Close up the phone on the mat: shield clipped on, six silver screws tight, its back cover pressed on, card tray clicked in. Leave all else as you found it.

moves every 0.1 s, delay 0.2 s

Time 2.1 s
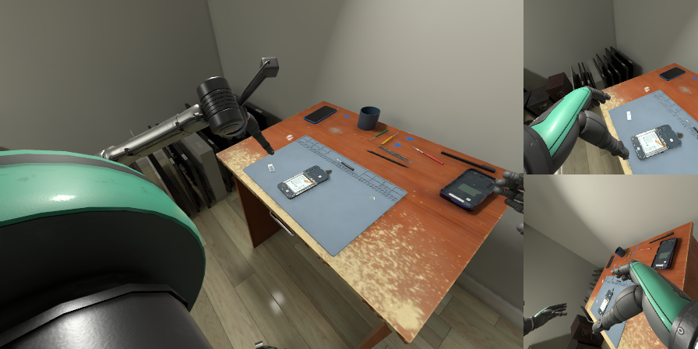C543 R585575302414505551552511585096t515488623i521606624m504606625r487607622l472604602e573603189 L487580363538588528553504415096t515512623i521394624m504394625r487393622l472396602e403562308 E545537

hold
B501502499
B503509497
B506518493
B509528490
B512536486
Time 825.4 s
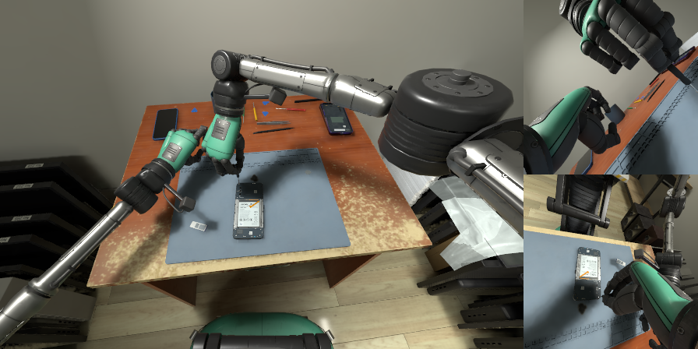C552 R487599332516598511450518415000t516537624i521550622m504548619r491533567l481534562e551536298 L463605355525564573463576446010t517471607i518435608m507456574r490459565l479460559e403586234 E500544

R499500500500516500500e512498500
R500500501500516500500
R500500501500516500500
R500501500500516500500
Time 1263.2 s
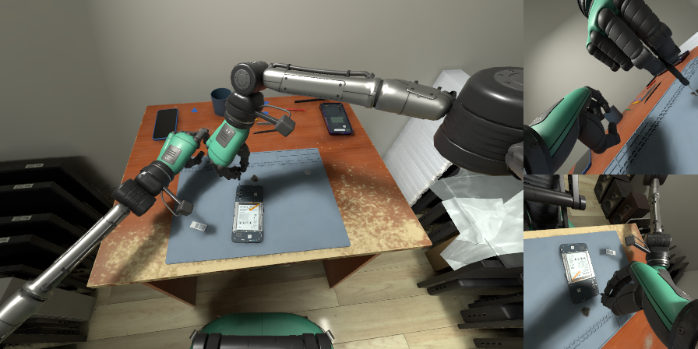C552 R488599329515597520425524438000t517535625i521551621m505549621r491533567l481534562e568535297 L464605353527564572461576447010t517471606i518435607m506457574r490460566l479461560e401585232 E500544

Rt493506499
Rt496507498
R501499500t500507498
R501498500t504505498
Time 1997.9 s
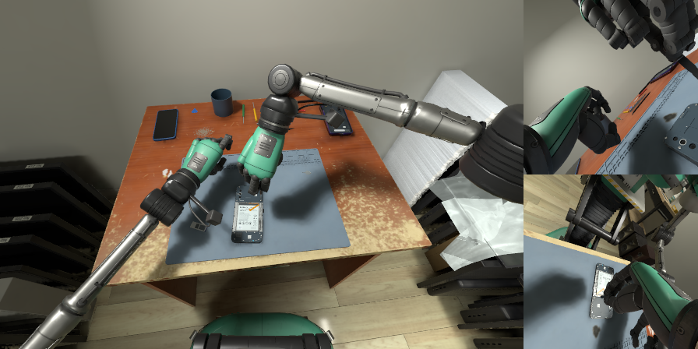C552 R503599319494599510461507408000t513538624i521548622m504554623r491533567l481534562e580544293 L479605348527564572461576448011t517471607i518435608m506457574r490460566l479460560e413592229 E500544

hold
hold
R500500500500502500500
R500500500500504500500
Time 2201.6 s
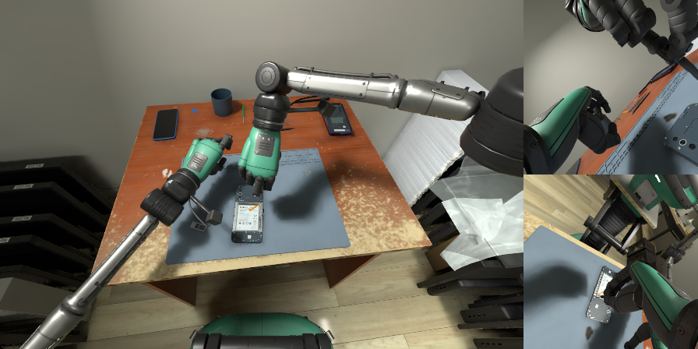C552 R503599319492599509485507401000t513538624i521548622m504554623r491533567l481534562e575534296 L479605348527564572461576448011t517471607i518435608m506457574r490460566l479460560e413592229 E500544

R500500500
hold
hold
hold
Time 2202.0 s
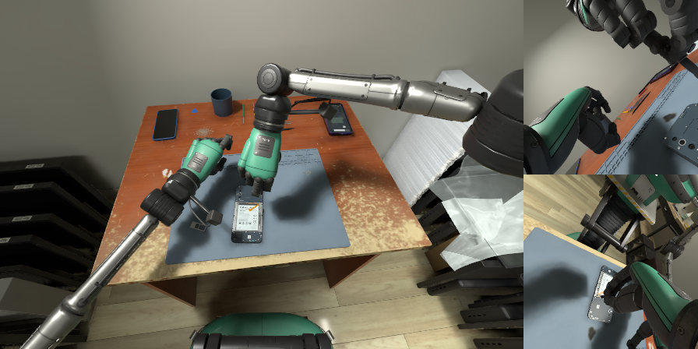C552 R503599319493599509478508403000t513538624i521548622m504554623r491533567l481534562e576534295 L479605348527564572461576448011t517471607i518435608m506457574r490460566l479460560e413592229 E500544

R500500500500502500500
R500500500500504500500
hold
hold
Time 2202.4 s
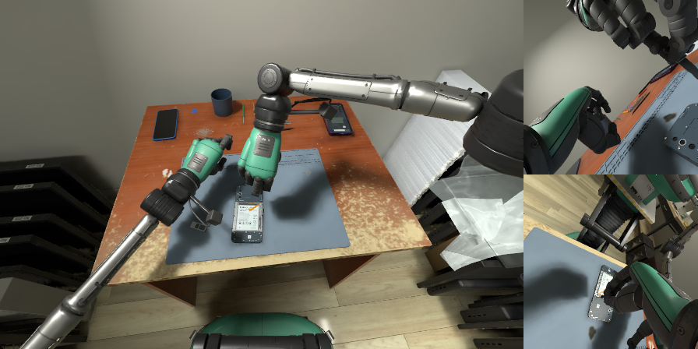C552 R503599319493599509476508403000t513538624i521548622m504554623r491533567l481534562e576535295 L479605348527564572461576448011t517471607i518435608m506457574r490460566l479460560e413592229 E500544

R500500499500502500500
R500500499500503500500
R500500499500503500500
hold
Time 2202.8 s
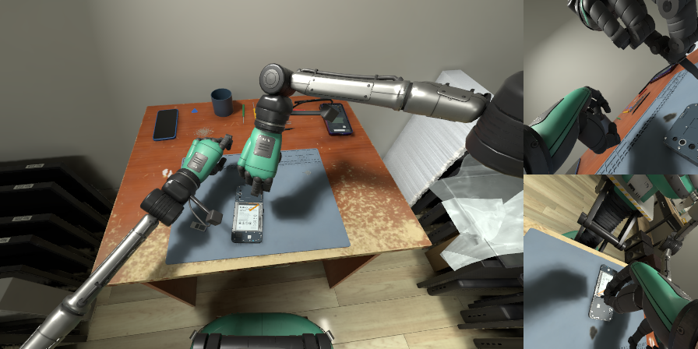C552 R504599319494599510473508404000t513538624i521548622m504554623r491533567l481534562e577535295 L479605348527564572461576448011t517471607i518435608m506457574r490460566l479460560e413592229 E500544

hold
hold
R499499500500502500500
R499499500500503500500
R500499500500503500500
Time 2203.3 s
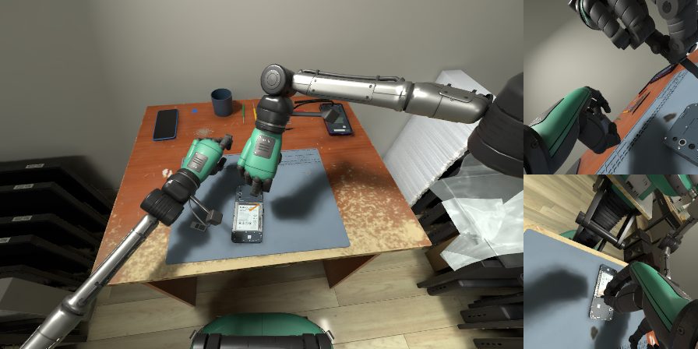C552 R503599319494599510471508405000t513538624i521548622m504554623r491533567l481534562e578535295 L479605348527564572461576448011t517471607i518435608m506457574r490460566l479460560e413592229 E500544

hold
hold
hold
R500500499500502500500
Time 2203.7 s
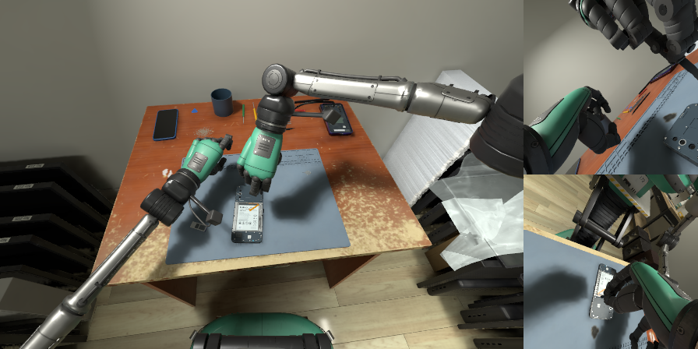C552 R503599319494599510468508406000t513538624i521548622m504554623r491533567l481534562e578535295 L479605348527564572461576448011t517471607i518435608m506457574r490460566l479460560e413592229 E500544

R500500499500503500500
R500500500500503500500
hold
hold
hold
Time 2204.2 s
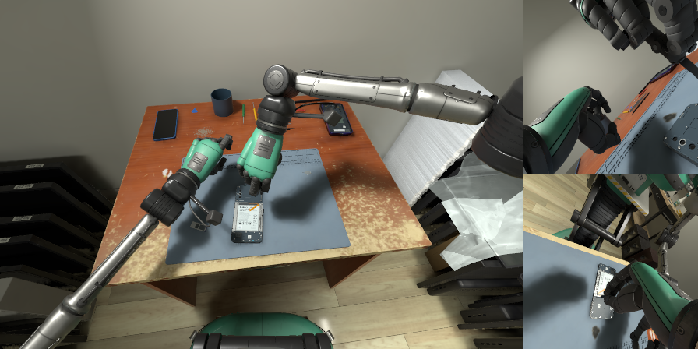C552 R503599319495599510465508407000t513538624i521548622m504554623r491533567l481534562e579535295 L479605348527564572461576448011t517471607i518435608m506457574r490460566l479460560e413592229 E500544

R500500499500502500500
R500499499500503500500
R500499499500503500500
hold
hold
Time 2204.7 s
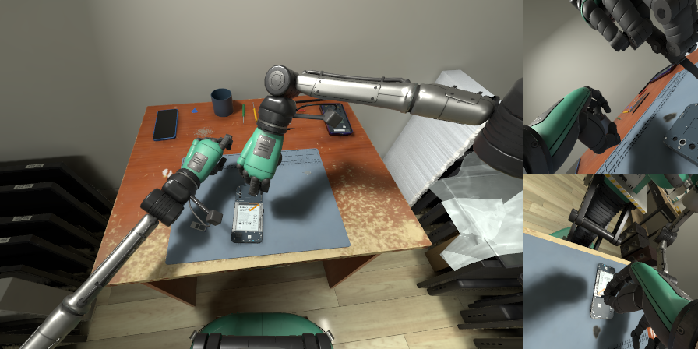C552 R503599319495599510462508408000t513538624i521548622m504554623r491533567l481534562e580535294 L479605348527564572461576448011t517471607i518435608m506457574r490460566l479460560e413592229 E500544

R499500500500502501500
R499500500500503500500
R500500500500503500500
hold
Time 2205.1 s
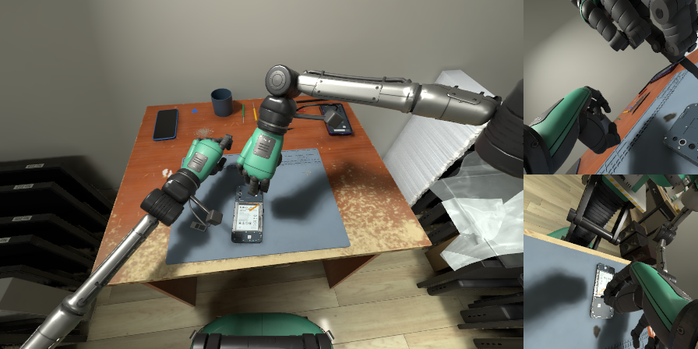C552 R503599319495599510460507409000t513538624i521548622m504554623r491533567l481534562e580535294 L479605348527564572461576448011t517471607i518435608m506457574r490460566l479460560e413592229 E500544

hold
hold
R500500500500502500500
R500500500500503500500e502496500
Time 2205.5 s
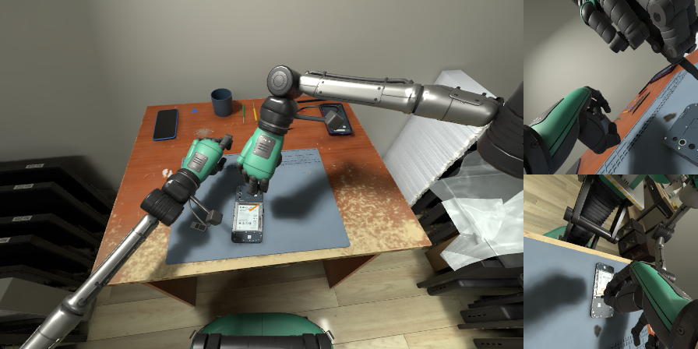C552 R503599319495599510458507409000t513538624i521548622m504554623r491533567l481534562e580535294 L479605348527564572461576448011t517471607i518435608m506457574r490460566l479460560e413592229 E500544

R500500499500503500500
hold
hold
R500499500
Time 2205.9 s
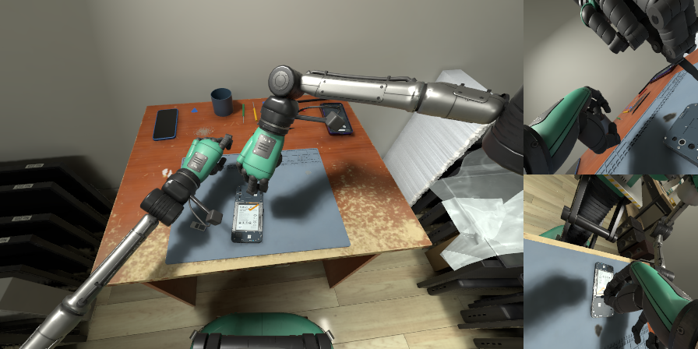C552 R503599318496599511455507411000t513538624i521548622m504554623r491533567l481534562e581534294 L479604348527564572461576448011t517471607i518435608m506457574r490460566l479460560e413592229 E500544

hold
hold
R500500500500502500500
R500500500500503500500
R500500499500503500500
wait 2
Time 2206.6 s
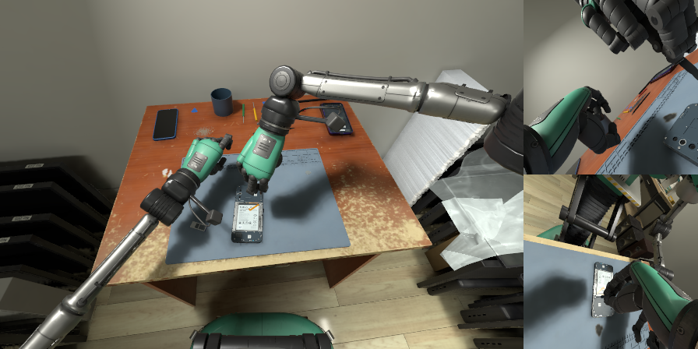C552 R503599318496599511453507412000t513538624i521548622m504554623r491533567l481534562e582534294 L479605348527564572461576448011t517471607i518435608m506457574r490460566l479460560e413592229 E500544

hold
R500500500500502500500
R500500500500504500500
hold
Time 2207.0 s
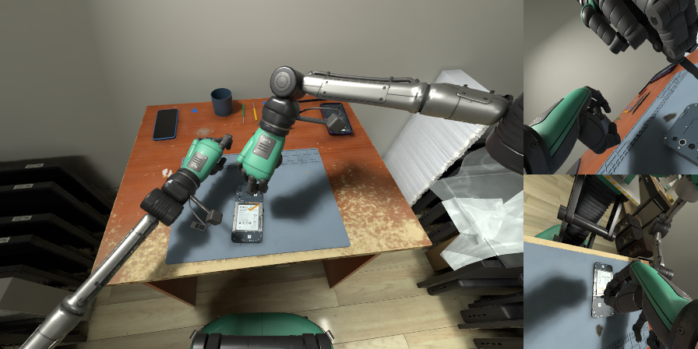C552 R503599318496599511451507413000t513538624i521548622m504554623r491533567l481534562e582534294 L479605348527564572461576448011t517471607i518435608m506457574r490460566l479460560e413592229 E500544

R500499500
R500499500
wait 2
R500500500500502500500
R500500500500504500500
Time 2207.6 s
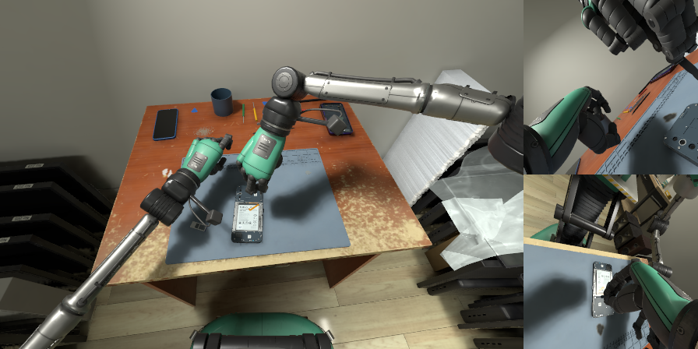C552 R503599318496599511449507414000t513538624i521548622m504554623r491533567l481534562e583534293 L479605348527564572461576448011t517471607i518435608m506457574r490460566l479460560e413592229 E500544

hold
hold
R500499499500502500500
R500499499500503500500
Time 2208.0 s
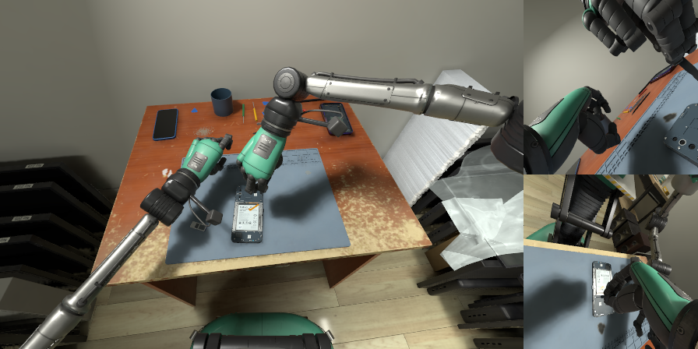C552 R503599318497599511446507416000t513538624i521548622m504554623r491533567l481534562e583534293 L479605348527564572461576448011t517471607i518435608m506457574r490460566l479460560e413592229 E500544

R500499499500503500500
R500500500
hold
hold
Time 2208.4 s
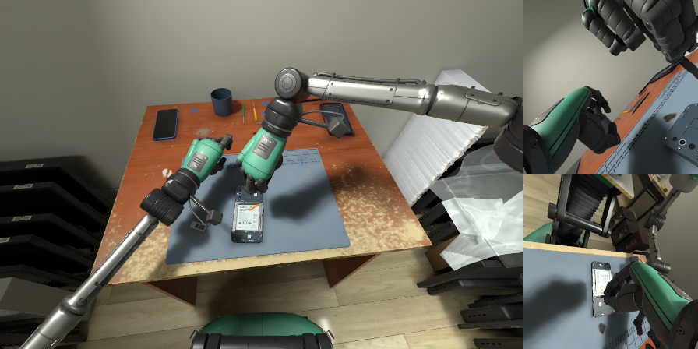C552 R503599318497599511443507418000t513538624i521548622m504554623r491533567l481534562e584534293 L479605348527564572461576448011t517471607i518435608m506457574r490460566l479460560e413592229 E500544

hold
hold
R500500500
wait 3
R500500500
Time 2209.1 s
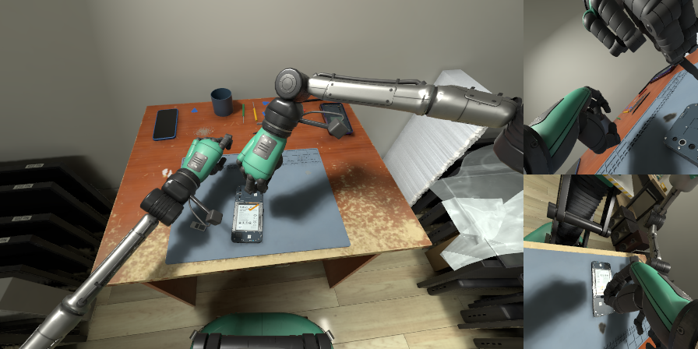C552 R503599318497599511443507418000t513538624i521548622m504554623r491533567l481534562e584534293 L479605348527564572461576448011t517471607i518435608m506457574r490460566l479460560e413592229 E500544

hold
hold
hold
hold
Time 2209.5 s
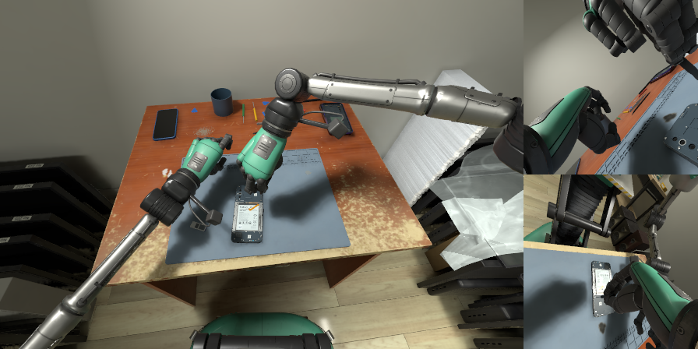C552 R503599318497599511443507418000t513538624i521548622m504554623r491533567l481534562e584534293 L479605348527564572461576448011t517471607i518435608m506457574r490460566l479460560e413592229 E500544

hold
R500499499
R500499499500501500500
R500499500500502500500
R500499500500503500500
R500499500500504500500
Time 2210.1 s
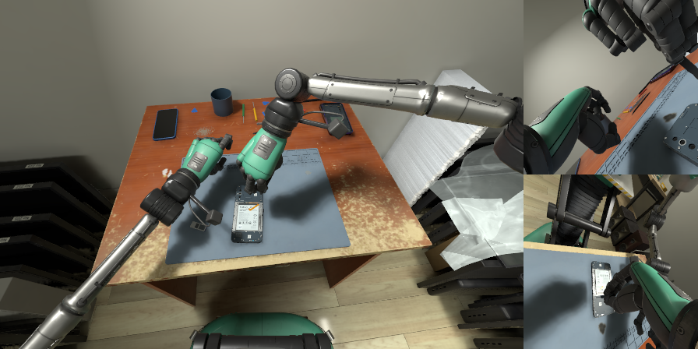C552 R503599318497599511443507419000t513538624i521548622m504554623r491533567l481534562e584534293 L479605348527564572461576448011t517471607i518435608m506457574r490460566l479460560e413592229 E500544

hold
hold
hold
R500500499500502500500
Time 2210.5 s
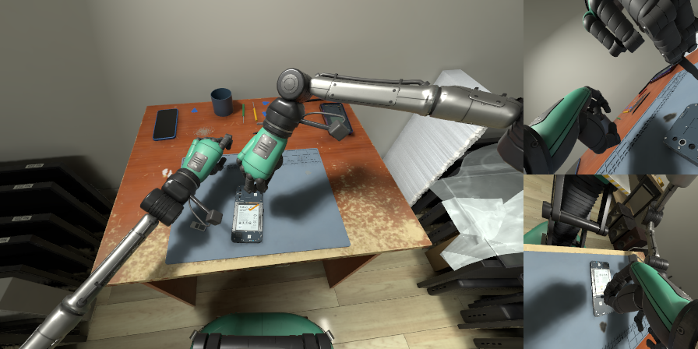C552 R503599318498599511439507421000t513538624i521548622m504554623r491533567l481534562e585534292 L479605348527564572461576448011t517471607i518435608m506457574r490460566l479460560e413592229 E500544

R500500499500504500500
hold
R500500500
hold
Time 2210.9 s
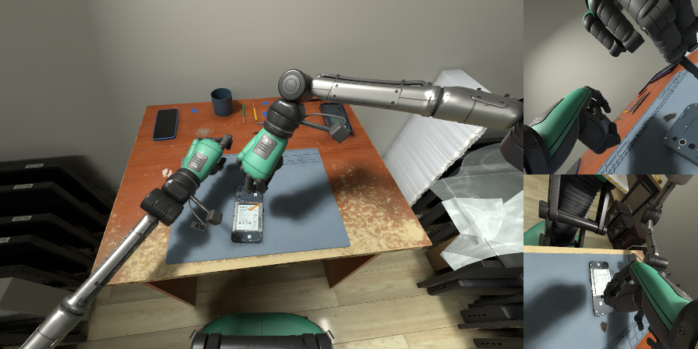C552 R503599318498599511436507423000t513538624i521548622m504554623r491533567l481534562e586534292 L479605348527564572461576448011t517471607i518435608m506457574r490460566l479460560e413592229 E500544

hold
hold
R500500500
hold
R500501500
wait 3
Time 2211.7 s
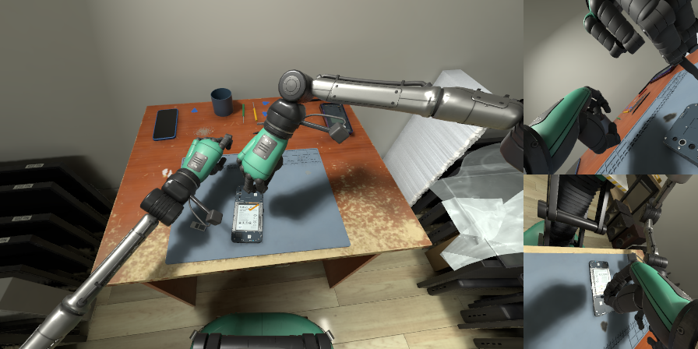C552 R503599318498599511437507423000t513538624i521548622m504554623r491533567l481534562e586534292 L479605348527564572461576448011t517471607i518435608m506457574r490460566l479460560e413592229 E500544

R500499500
hold
R500498500500501500500
R500499500500502500500
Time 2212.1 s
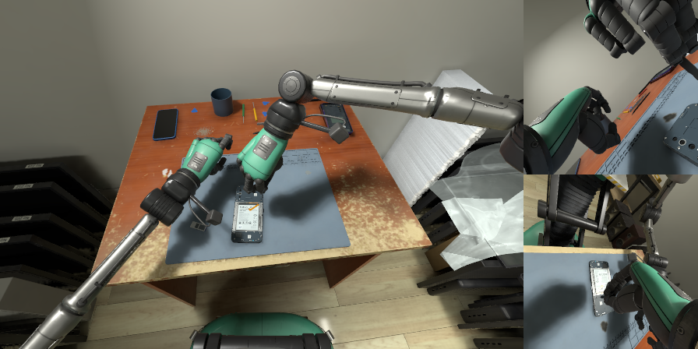C552 R503599318498599511437507423000t513538624i521548622m504554623r491533567l481534562e586534292 L479605348527564572461576448011t517471607i518435608m506457574r490460566l479460560e413592229 E500544

R500499500500504500500
R500500499500504500500
R500500499500503500500
hold
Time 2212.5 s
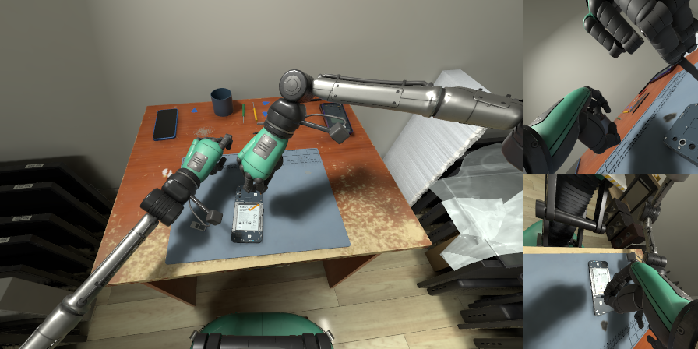C552 R503599318499599511434507425000t513538624i521548622m504554623r491533567l481534562e587534292 L479605348527564572461576448011t517471607i518435608m506457574r490460566l479460560e413592229 E500544

hold
hold
R500500500
hold
R500501500
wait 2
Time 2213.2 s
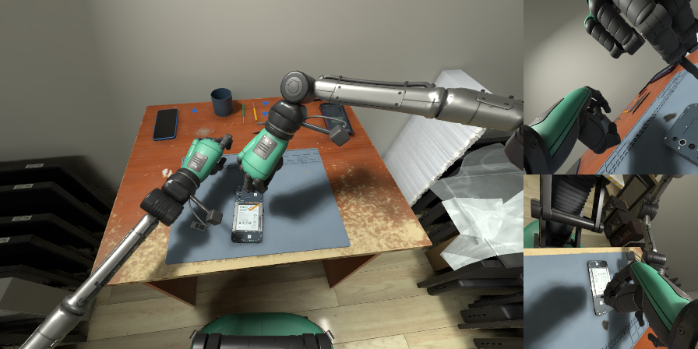C552 R503599318499599511433507427000t513538624i521548622m504554623r491533567l481534562e587534292 L479605348527564572461576448011t517471607i518435608m506457574r490460566l479460560e413592229 E500544

hold
R500499500
hold
R500498500500501500500
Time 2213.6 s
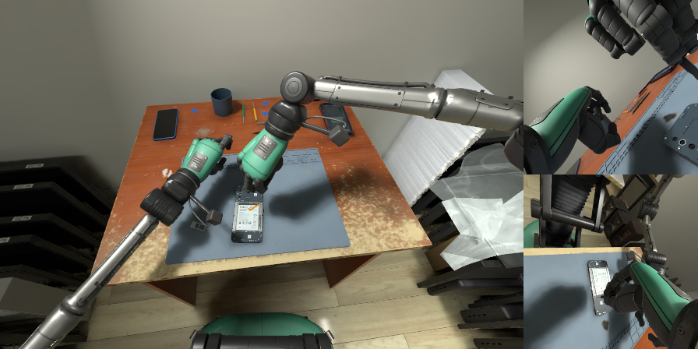C552 R503599318499599511433507427000t513538624i521548622m504554623r491533567l481534562e587534292 L479605348527564572461576448011t517471607i518435608m506457574r490460566l479460560e413592229 E500544

R500499499500502500500
R500499499500504500500
R499500500500504500500e502496499
R499500500500503500500
